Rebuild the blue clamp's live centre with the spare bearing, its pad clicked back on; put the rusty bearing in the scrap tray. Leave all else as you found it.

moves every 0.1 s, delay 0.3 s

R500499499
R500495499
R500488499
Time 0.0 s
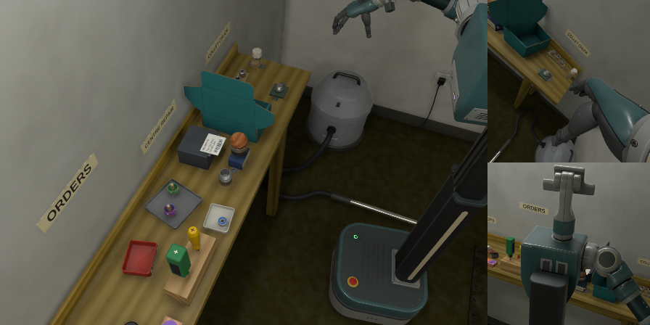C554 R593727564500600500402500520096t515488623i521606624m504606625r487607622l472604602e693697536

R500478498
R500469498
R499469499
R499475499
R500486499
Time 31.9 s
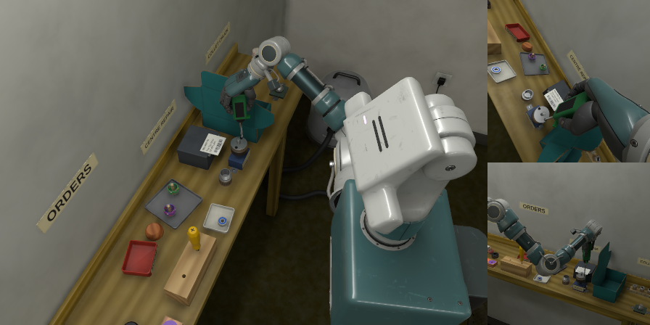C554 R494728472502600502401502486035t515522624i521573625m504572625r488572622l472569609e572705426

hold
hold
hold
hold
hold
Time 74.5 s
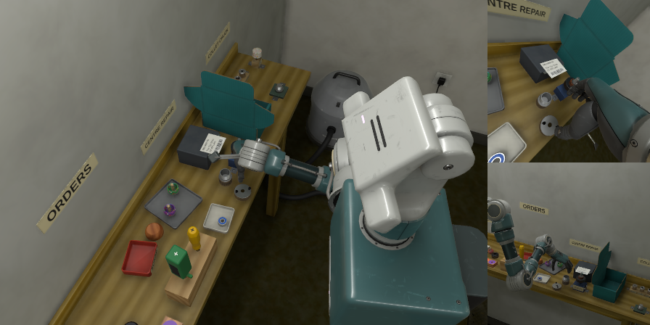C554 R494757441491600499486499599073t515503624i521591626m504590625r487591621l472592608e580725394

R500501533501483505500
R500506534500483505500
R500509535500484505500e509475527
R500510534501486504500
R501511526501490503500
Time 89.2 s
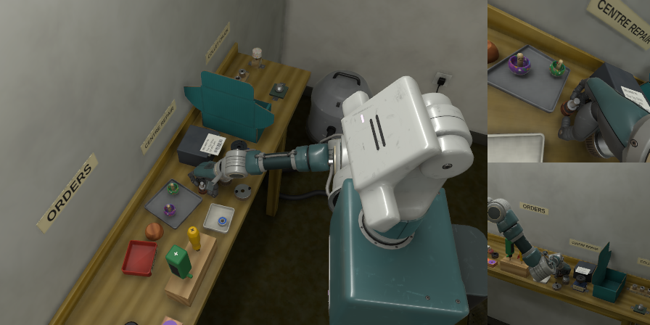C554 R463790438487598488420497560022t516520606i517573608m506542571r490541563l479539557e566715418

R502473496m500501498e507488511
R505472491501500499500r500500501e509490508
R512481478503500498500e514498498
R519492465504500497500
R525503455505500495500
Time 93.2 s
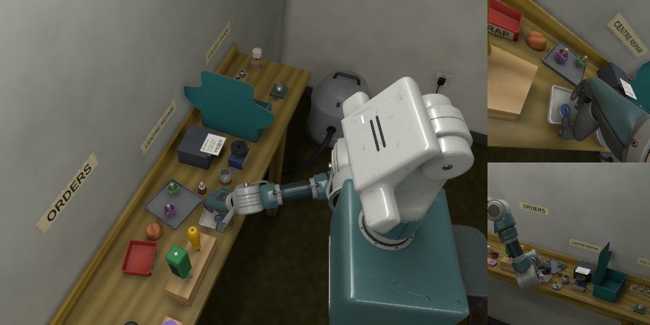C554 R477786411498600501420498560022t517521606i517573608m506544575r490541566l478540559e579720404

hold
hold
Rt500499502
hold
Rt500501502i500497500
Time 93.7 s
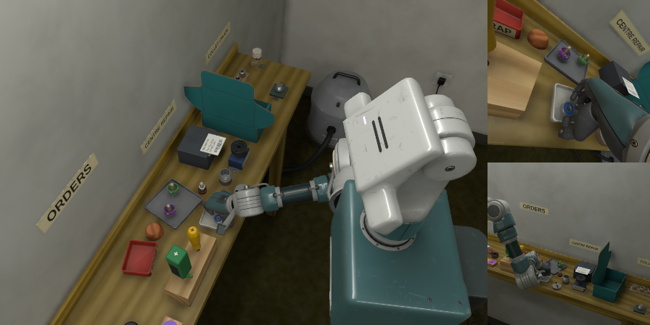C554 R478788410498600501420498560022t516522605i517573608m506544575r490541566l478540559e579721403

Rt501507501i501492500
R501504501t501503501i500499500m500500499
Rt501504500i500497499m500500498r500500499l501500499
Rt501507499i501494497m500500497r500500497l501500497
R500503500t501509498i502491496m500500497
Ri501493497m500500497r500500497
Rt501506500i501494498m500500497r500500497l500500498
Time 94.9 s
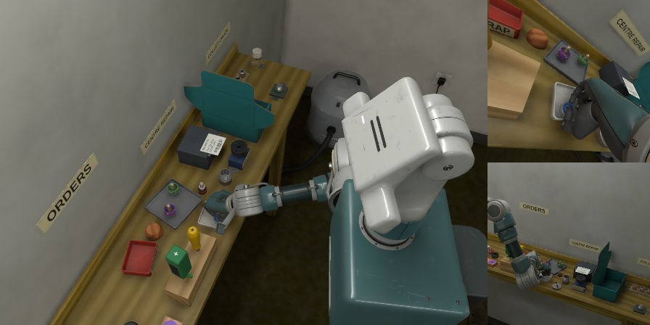C554 R477788411498600501420498560004t517534603i518563606m506544569r490540561l479540555e579721403

Rt500501501i500497500m500500497r500501498l500501498
Rt500498502i500500502l500501499
Ri499501502m500501500r499501500
R501499499t499493504i499506503m500500504r500500502l501499502
R501496498t499486504i498512502m500500506r500499506l501498505
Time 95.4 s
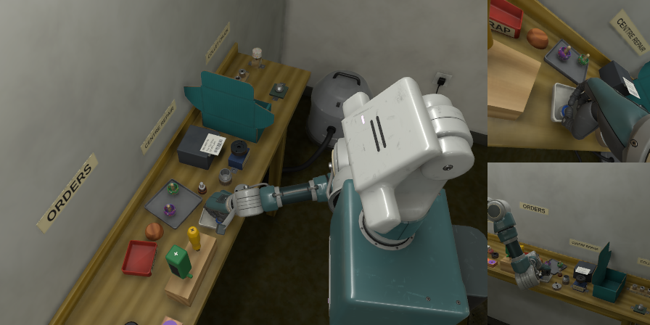C554 R477789411498600501420498560000t518539603i519557604m506544564r490541557l478541552e579721403

R504494495500500499500t499485504i498514501m500500506r500499505l501497505
R508494492t499486501m500500506l500499506
R511495490m500499505r500500502
R512497489500500499500t500497499i500502500r500500502l500500502e509496500
R511498490r500500502l500500501
R509498492r500500502
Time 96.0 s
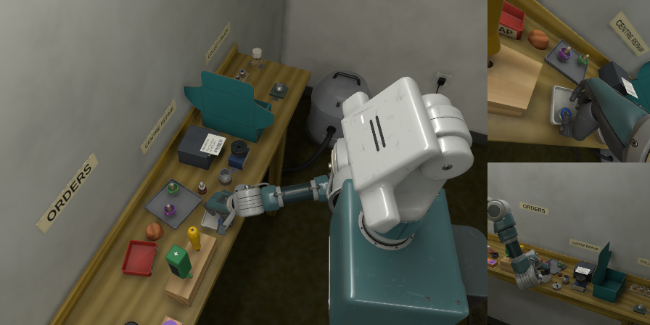C554 R478787410499600501420499560017t517525607i517570607m506544570r490540562l479539556e580721403

R505499495
hold
R500500499
hold
R502501498
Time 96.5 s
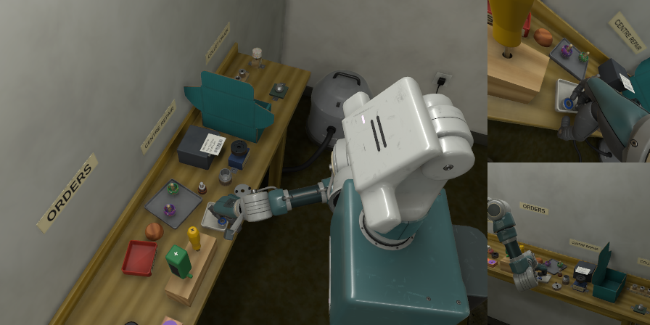C554 R484786405500600501420500560022t517521606i517573607m506543574r490540565l479539560e584720402

R505502497499500500500
R507503496
R506505496
R503506497
R500504499
R498501501
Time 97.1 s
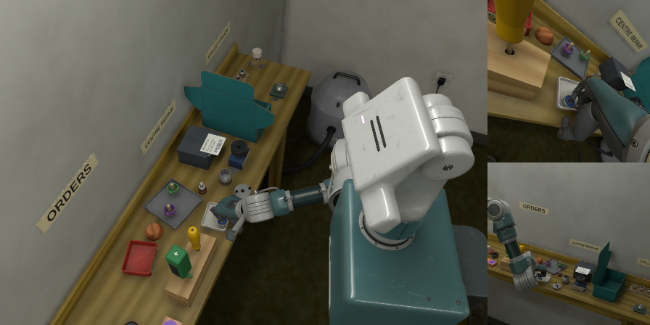C554 R485786405500600500420500560022t517521606i517573607m506543574r490540566l479539560e585719402

R496501503
R494500505
R493500506i499501501
R493500507
R493500506
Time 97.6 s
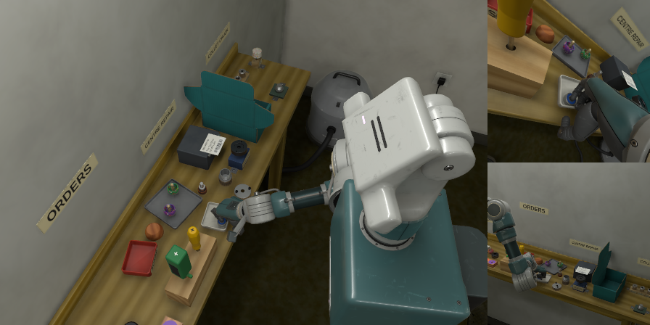C554 R486788405500600500420500560022t517521606i517572607m506543574r490540566l479539560e585719401

R494500504i499502501
R497498501
R498495501i499502501
R495494504501500501500i500501501
R490495507i500499500
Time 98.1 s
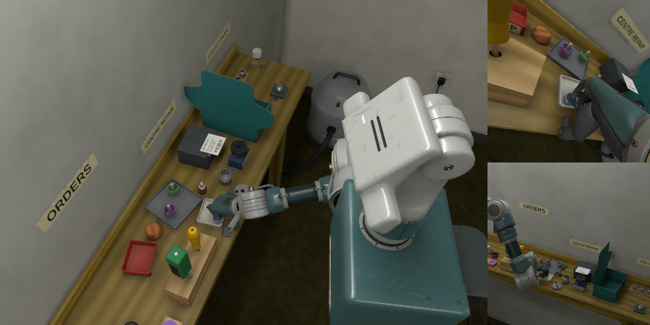C554 R482788408500600500420500560022t517521606i517572607m506543574r490540566l479539560e582720403

R488497508501500501500
R489499508i500499499
R494500504
hold
hold
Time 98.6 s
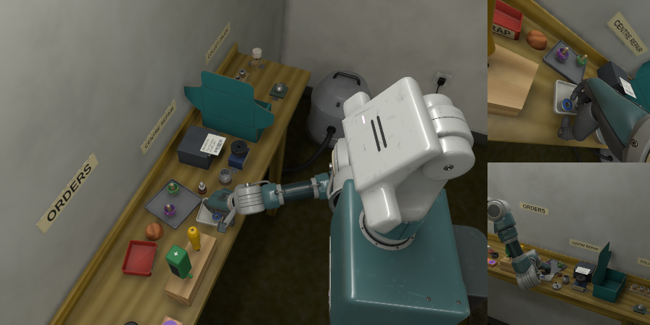C554 R478786411499600501420499560022t517521606i516573608m506543574r490540566l479539560e579720404

hold
hold
R497499500500498500500t499496501i500504500
R494499502500495500500t498494502i499506501
R491499503500490499500
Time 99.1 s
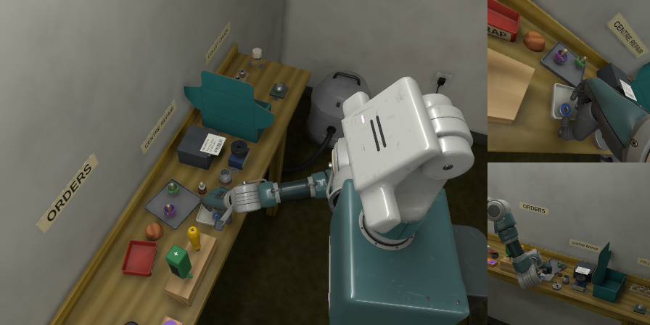C554 R476786412499600501420498560022t517521606i517573608m506543574r490540566l479539560e578720405

R489500503500487499500i499503501e489487525
R488499504500486499500
R489499504499486499500
R491499503499489500500
R494499501500493500500
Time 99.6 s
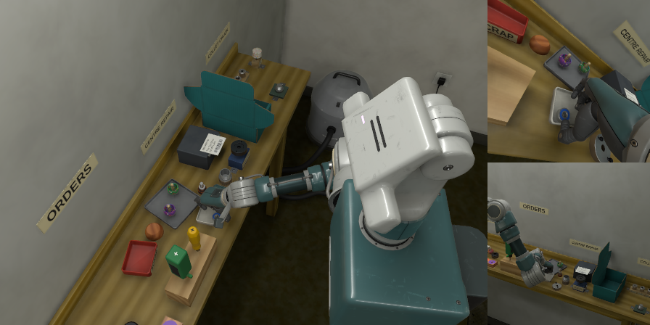C554 R473786413499600501414499552030t515515608i516579608m506543574r490540566l479539560e575717411

R497499500500497500500
hold
hold
hold
hold
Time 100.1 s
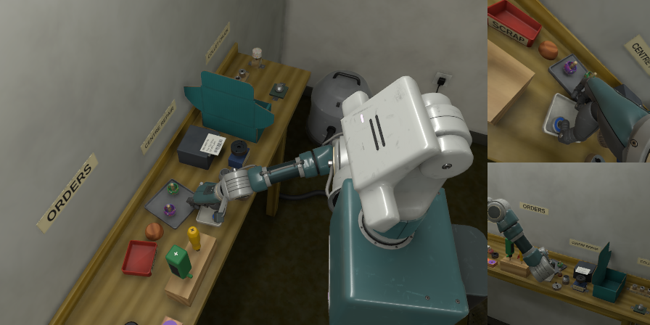C554 R468786415500600500406500534031t515515608i516579609m506543574r490540566l479539560e570713419

hold
R501499499
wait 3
R501502498
R501505497
R501505497
R501504498
R501503499
Rt501499501
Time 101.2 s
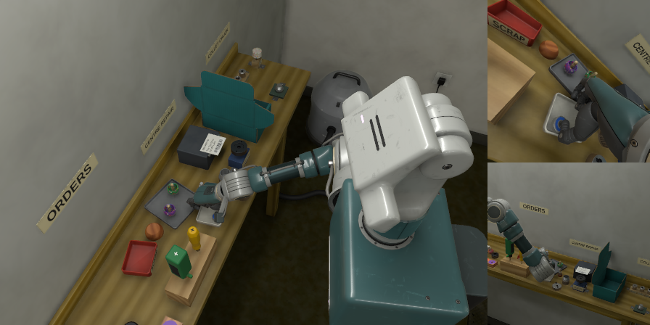C554 R468787415500600500406500534031t515515608i516579609m506543574r490540566l479539560e570713419

hold
hold
R503503499t502505499i501494499
R505504498t502511499i501489499
R506504498t501502500i500498499
R506503498t501508498i501494497m500500498r500500498l500500498
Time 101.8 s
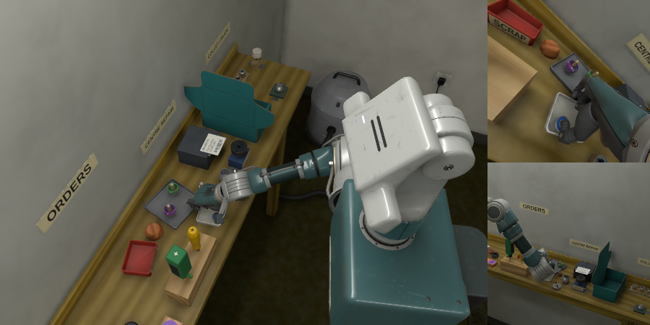C554 R468787414500600500406500534031t515515607i516579609m506543574r490540566l479539560e570713418

R506503498t501511497i502489495m500500497r500500497l501500497
R505503498t502514495i503485494m500500497
Rt502512497i502489497m500500497r500500497l501501497
R501500499t501510498i501493499m500500497r500500497
Rt499491504i498508505m500500502r500500502l500500502
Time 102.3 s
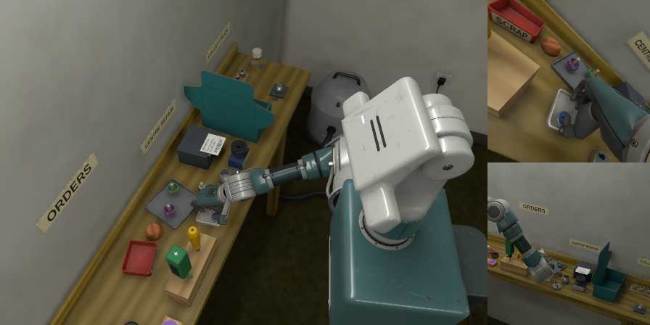C554 R470788414500600500406500534018t516524605i517571606m506543573r490540565l479539559e572713418

Rt499486505i498510505m500500505r500500505l500499504
Rt499488504
R501500499t500493502
R501498499t500495502
R501497499
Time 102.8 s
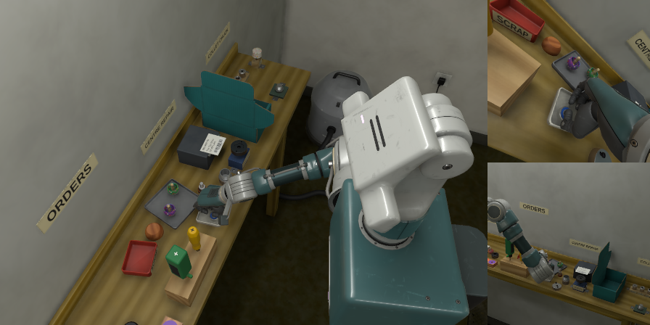C554 R471788414500600500406500534007t517531604i518564606m506543572r490540564l479539558e572713418

R501497499
Rt500501500
Rt500503499
R501500499
R501499499500501500500t499497500i499505500
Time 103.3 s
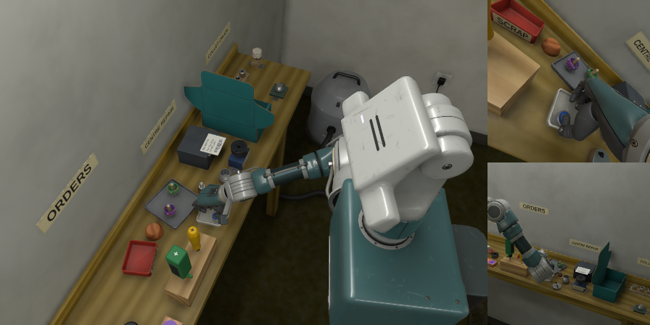C554 R471787414500600500406500534016t517524607i517567607m506543574r490540566l479539560e572713418

R501499499499503501500
R501498499498507502500
R502497498497511502500t500498500
R502497497496514502500
R502497498496515503500
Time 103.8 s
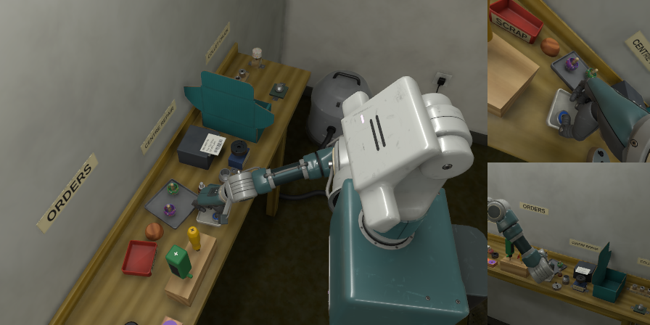C554 R471787414500600499407500536019t517523607i517571607m506543574r490540566l479539560e573713418

R503498498496515503500
R503498498496515502500
R503499498496515502500
R502499497496515503500
R503499497496515503500
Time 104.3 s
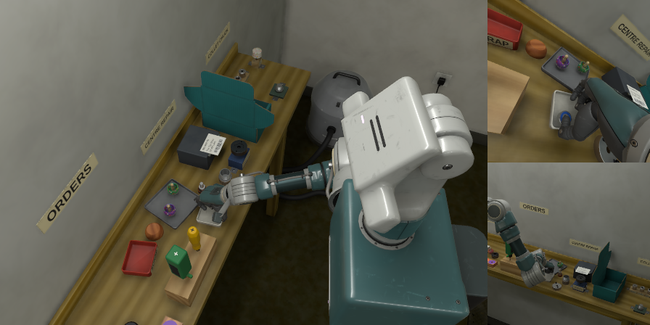C554 R472786414495600494416500555021t517521607i517572607m506543574r490540566l479539560e576719409

R503499497496515503500e502508482
R503499498496514502500
R503500497497510502500
R502499498498506501500
R501499498500503500500
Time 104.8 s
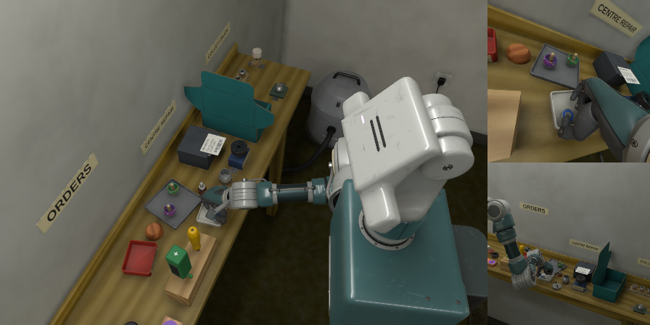C554 R473785413487598487437502577021t517521607i517572607m506543574r490540566l479539560e577724398

R500499499
hold
hold
R500501503
R499502508
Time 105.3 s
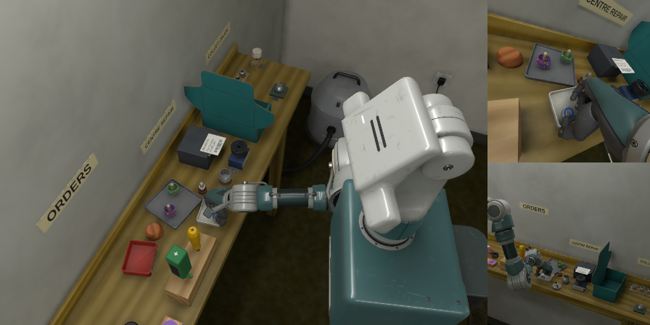C554 R474785412485598486445504584021t517521607i517572607m506543574r490540566l479539560e577726394

R498502511
R498503510
R498505506
R499506503
R500504501
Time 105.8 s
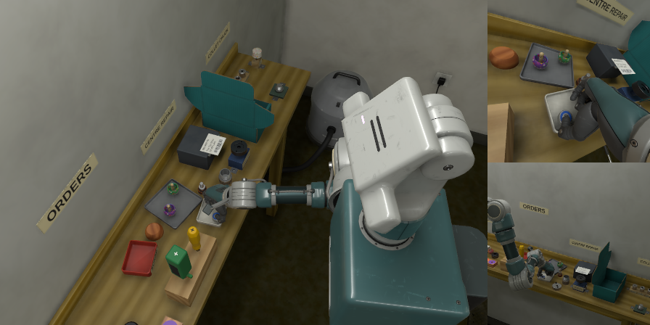C554 R473786416485598486445503584021t517521607i517572607m506543574r490540566l479539560e577726395

hold
R501501499
hold
R501500499500500501500
R500500499501500501500
R500499499502500501500
R498499500
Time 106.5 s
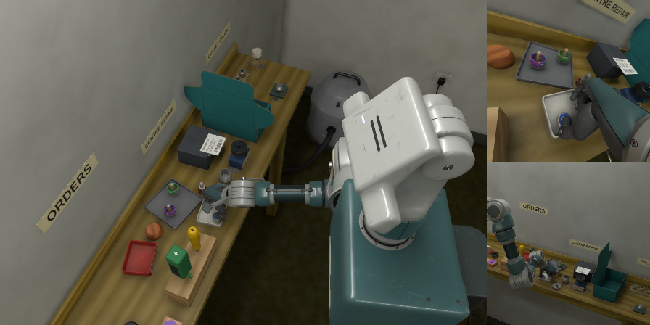C554 R473788417485598486445503584021t517521606i517572607m506543574r490540566l479539560e575726396

R496499501501500501500
R494499502
R494499502
R494500501
R496499501
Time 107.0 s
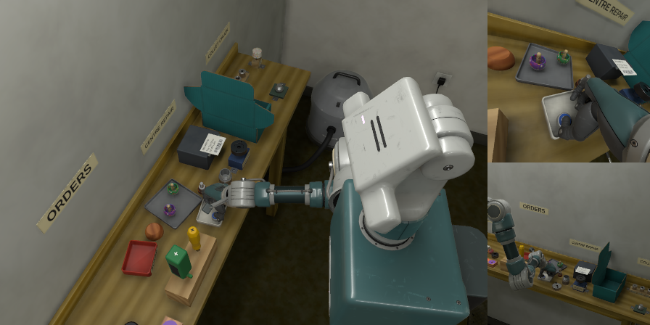C554 R472788418484598487445502584021t517521606i517572607m506543574r490540566l479539560e575726395

R498497500
R500495499
R504494493
R508495488499500500500
R511498486
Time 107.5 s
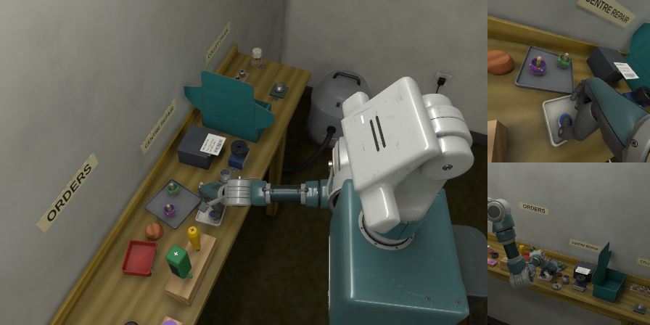C554 R469788419483598488445501584021t517521606i517572607m506543574r490540566l479539560e573726396

R510499487
R506500491
hold
R500500499
hold
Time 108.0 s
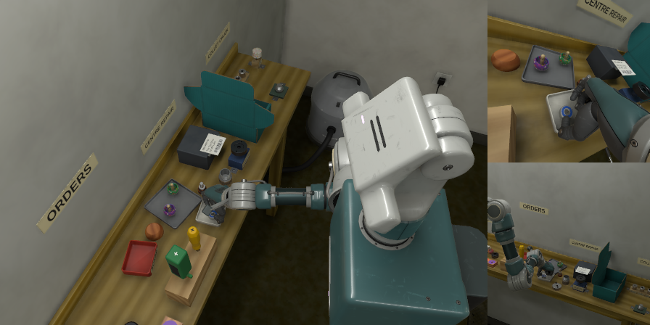C554 R472786415483598487445502584021t517521606i517572607m506543574r490540566l479539560e577726393

hold
hold
R501501500500503499500
R501504500499505499500
R500507500e496502498
R500508500500502500500e497501501
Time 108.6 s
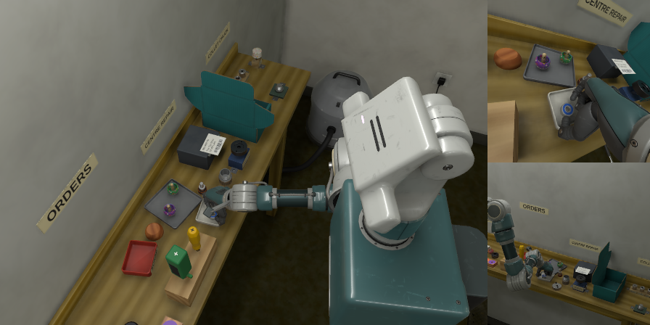C554 R473786414483598487445502584021t517521606i517572607m506543574r490540566l479539560e577726393

R501506500500501500500
hold
hold
Rt500505500i500495500
hold
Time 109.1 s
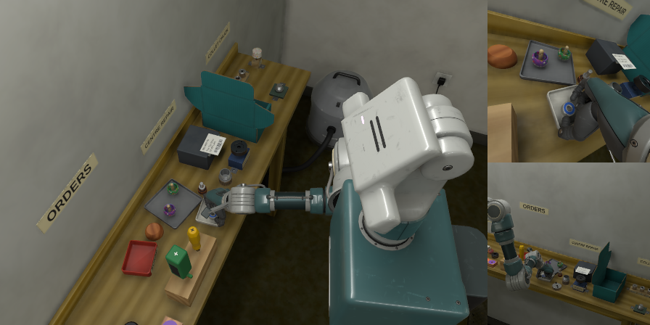C554 R473789414483598487450503586021t517521606i517572607m506543574r490540566l479539560e576727392

hold
Ri501495500
Rt500502500i501495500
Rt500502500i500498500
Rt500502499i500498499m500500499r500500499
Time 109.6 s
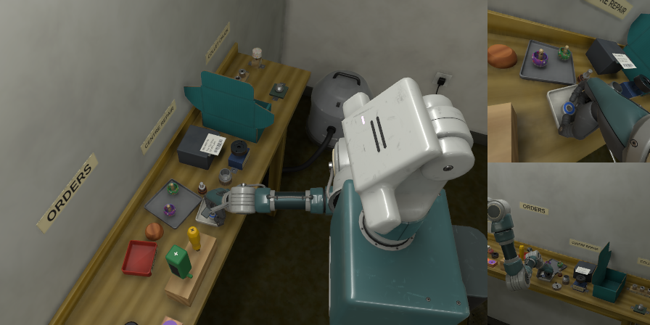C554 R473789414483598486450504586015t517525606i517568608m506543574r490540566l479539560e576727392

Ri500497498m500500498r500500498l500501498
Rt500504499i501495498m500500497r500500497l500500498
Rt500504499i501494498m500500497r500500497l500500497
Rt500505499i501493498m500500497r500500497l500500498
Rt500506498m500500497r500500497l500500498
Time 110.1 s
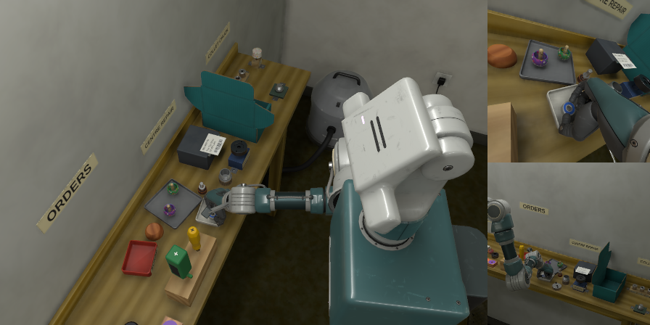C554 R473789414483598486450503586013t518526606i517566608m506543573r490540565l479539559e576727392

Ri501492497m500500497l501501498
R501501498t500507497i502491496m500500497r499501498l501501498
R503501496
R506501493t500508497i502490496m500501498r500501498l500501498
R510501490
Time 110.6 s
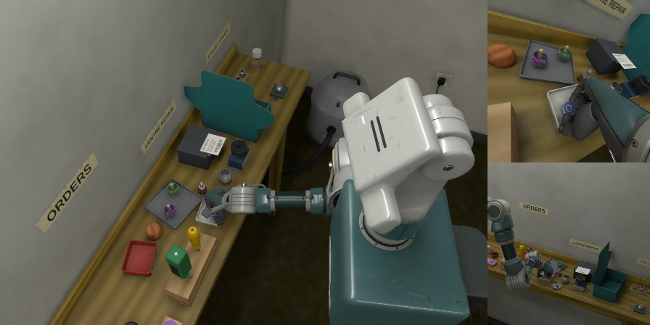C554 R473789414483598486450503586013t518526607i517566608m506543568r491540561l479540555e576727392

R511501489t500509496i501489495m500501498r500501498l500501498
R510501489
R508496491m500501498r499501498l500501498
R504488495
R502478504t500508497i502490496m500500498r500501498
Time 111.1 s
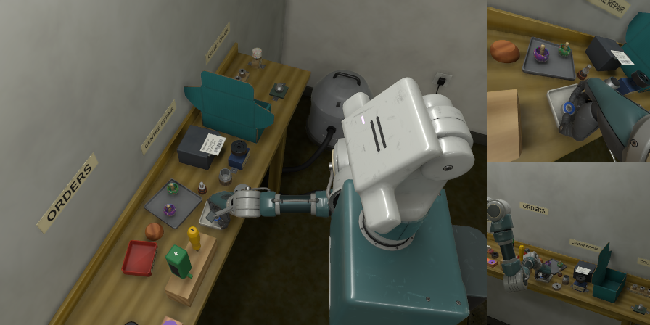C554 R476789411483598487450503586013t518527606i518566608m506544566r490542558l479541553e579727390

R503470513500499500500t499505498i501493497
R507469526500498500500t500506498i502492497m500500499
R510472538500497500500t500507497i501491496e511479536
R513478547500497500500t501508496e512474540
R513481551500497500500t501509496i502489495e512472539
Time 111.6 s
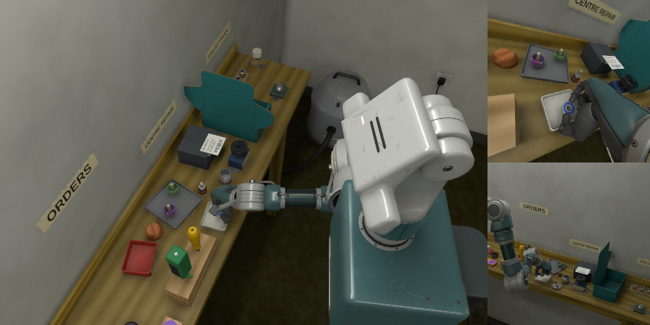C554 R479779413483598486449503586014t517526607i517566608m506545563r490543556l478542551e582725391

R513485551501496500500t500508496i502490496e511471536
R513486551501496501500t499505497i501493497e509469534
R514488552501496500500t499504498i500494498
R514489553501497500500
R514492551501497500500i501494497
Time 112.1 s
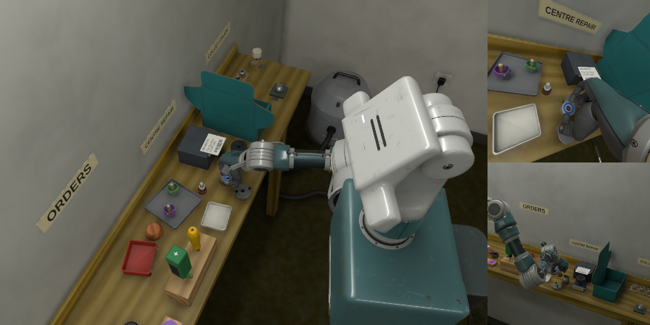C554 R486770438484598486443503582014t518526607i518566608m506545562r490543556l478542551e588712410

R513496548
R511500539500498500500t500505498i501493497
R507504525t500506497i501492497
R504506512t500507497i501491496
R502504503501500500500t500506497i501492497
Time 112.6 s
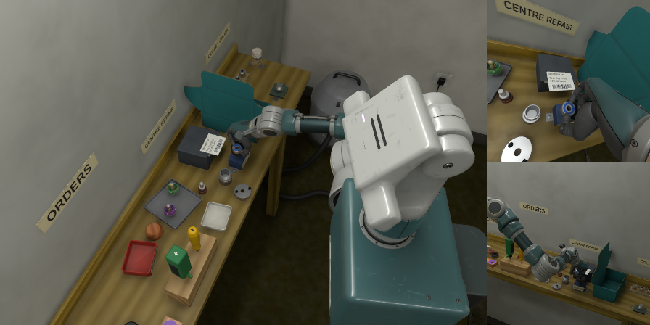C554 R492766465485598486439502579014t517526607i517566608m506545562r490543556l478542551e590697424

Rt500504498i501494498
R500499498
hold
Ri501494497
hold
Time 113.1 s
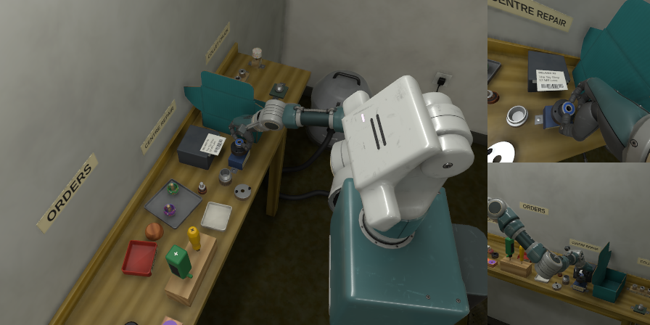C554 R494768470485598486438502579014t517526607i517566608m506545562r490543556l478542551e589694427

R500500498
hold
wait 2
R499502497
R498504496
R499504497
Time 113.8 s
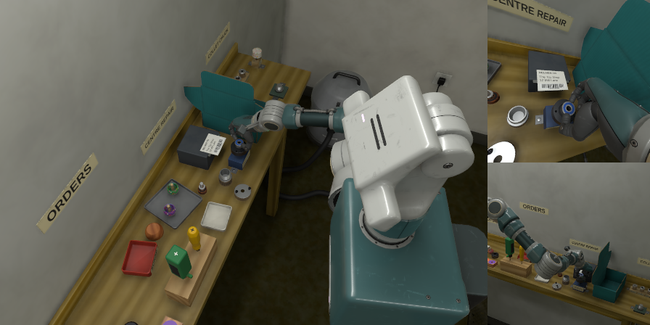C554 R493768470485598486438502579014t517526607i517566608m506545562r490543556l478542551e589695427

R500503499
R501502500
R501501500
R500501500
R499501500
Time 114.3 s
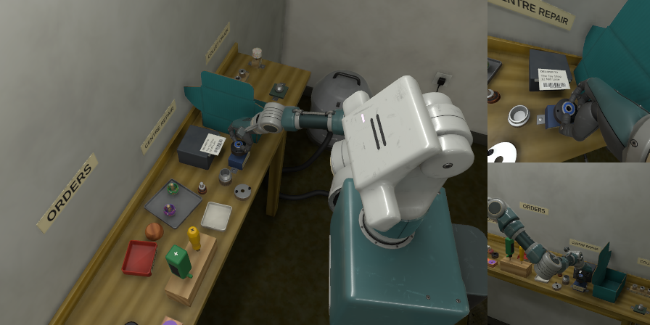C554 R493770470485598486438502579014t517526607i517566608m506545562r490543556l478542551e588696427

R499501498
R500501498t500505497i501493497
Rt500507497i501492496
Ri502490496
R500501498t501509497
